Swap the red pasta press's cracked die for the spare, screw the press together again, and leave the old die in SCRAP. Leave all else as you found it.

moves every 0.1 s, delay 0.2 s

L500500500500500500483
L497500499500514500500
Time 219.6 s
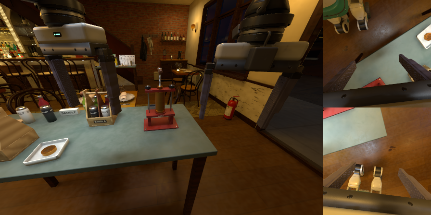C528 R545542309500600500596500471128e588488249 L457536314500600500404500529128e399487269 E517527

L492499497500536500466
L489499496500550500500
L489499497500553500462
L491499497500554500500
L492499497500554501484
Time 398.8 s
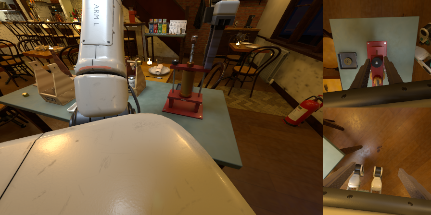C540 R593537242500600500534500406128e570484172 L545538356500600500483500401031e473482335 E570540

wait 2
L500500499500525500500
L500500499500550500500
L500500499499558500500
L500500499499558500500
L500500499499558500500
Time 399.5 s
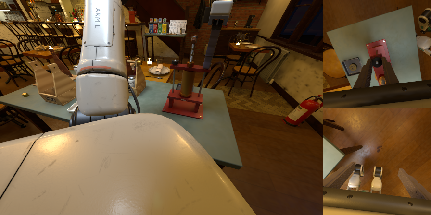C540 R593537242500600500534500406128e570484172 L545538356500600500450500414029e473485338 E570540

L500500499499558500500
L499500499499558500500
L499500499499557500500
L499500499499557500500
L499500499499558500500
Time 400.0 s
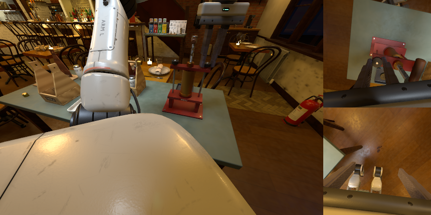C540 R593537242500600500534500406128e570484172 L545538356500600500400500506029e473492344 E570540

L499500499499558500500e501503503
L499500499499557500500
L499500499499557500500e500499499
L499500499499558500500
L499500499499558500500e500499499
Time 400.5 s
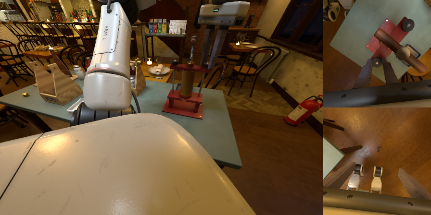C540 R593538242500600500534500406128e570484172 L545539356500600500460500592029e474495347 E570540

L499500499499558500500
L499500499499557500500e500499500
L499500500499557500500
L499500500500558500500e500499500
L499500500500558500500
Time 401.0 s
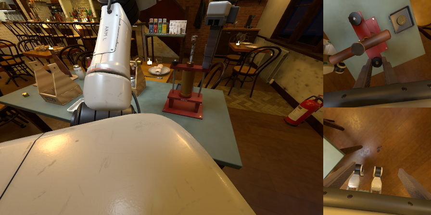C540 R593537242500600500534500406128e570484172 L545539356500600500555500584029e474495347 E570540

L499500500500557500500e500499499
L499500500500557500500
L499500500500558500500e500499499
L499500500500558500500
L499500500500557500500
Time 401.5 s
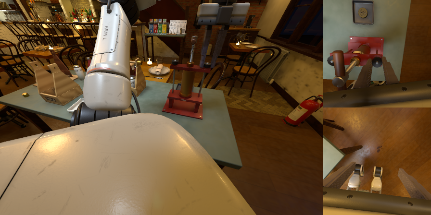C540 R593538242500600500534500406128e570484172 L545539356500600500598500479029e474496347 E570540

L500500500500553500510
L500500500500533500500
L500500500500512500500
hold
L500500500
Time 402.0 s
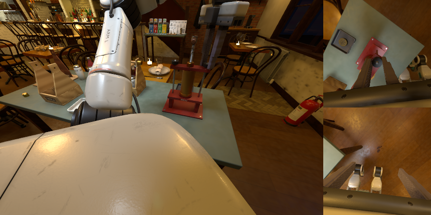C540 R593537242500600500534500406128e570484172 L545539356500600500540500408039e475498349 E570540

hold
hold
L500500500500476500500
L500500500500453500500
L500500499500445500500
L500500500500445500500
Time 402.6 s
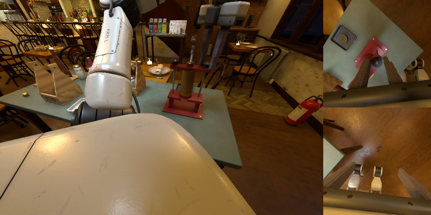C540 R593537242500600500534500406128e570484172 L545539356500600500560500420039e474497348 E570540

L500500500500445500500e498488491
L500499500500444500500
L500499500500444500500
L500500500500445500500
L500500500500445500500
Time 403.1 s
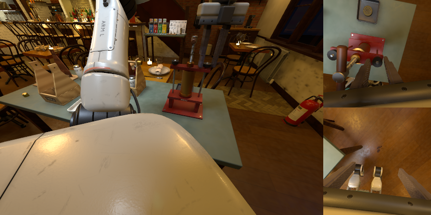C540 R593537242500600500534500406128e570484172 L545538356500600500600500503039e473492344 E570540

L500500499500444501500
L500500500500444501500
L500500500500445500500e500494495
L500500500500445500500e499500501
L500500500500445500500e500500500
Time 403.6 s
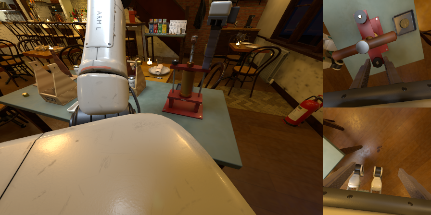C540 R593537242500600500534500406128e570484172 L545539356500600500537500593039e473486339 E570540

L500500500500445500500e500500499
L500500500500448500461e500502502
L500500500500468500500
L500501500500489500500
L500500500
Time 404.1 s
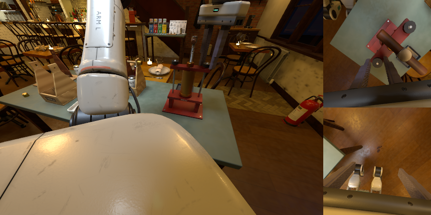C540 R593538242500600500534500406128e570484172 L545539355500600500443500582039e473486339 E570540

hold
hold
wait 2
L500500499500524500500
L500500499500547500500
L500500499500555500500
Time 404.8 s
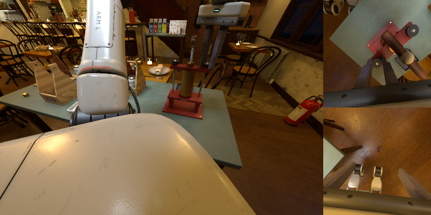C540 R593538242500600500534500406128e570484172 L545539356500600500439500580028e473486339 E570540

L500500499500556500500
L500500499500556500500
L500500499500556500500
L500500499500557500500
L500500498500557500500
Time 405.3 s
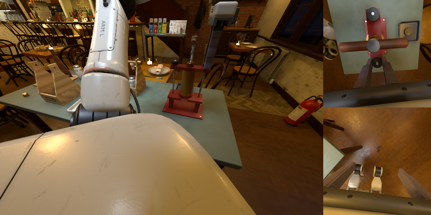C540 R593538242500600500534500406128e570484172 L545539356500600500532500595028e473492345 E570540

L500500498499557500500e501502502
L500500498499557500500
L500500498500557500500e500500499
L499500498499557500500
L499500498499557500500e499499499
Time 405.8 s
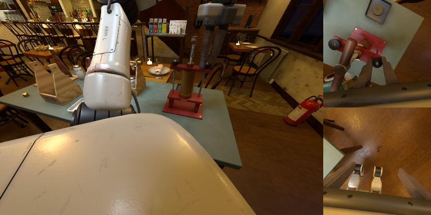C540 R593538242500600500534500406128e570484172 L545539356500600500598500519028e474496347 E570540

L499500498499558500500
L499500499500559500500
L500500500500554499510
L500500500500534500509
L500500499500513500500
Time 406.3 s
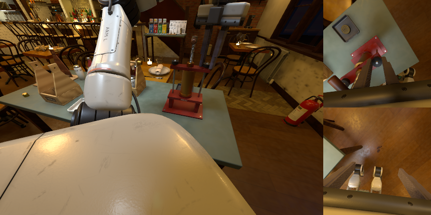C540 R593537242500600500534500406128e570484172 L545539355500600500564500423029e474496348 E570540

hold
hold
L500500501
hold
hold
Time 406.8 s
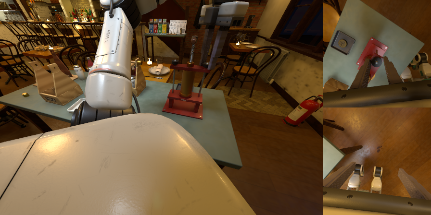C540 R593537242500600500534500406128e570484172 L545539355500600500539500408038e474498349 E570540

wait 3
L500488499500498500500
L500476496500494500506
L501471482500481500500
L501472468500467500513
L496478458500456500500
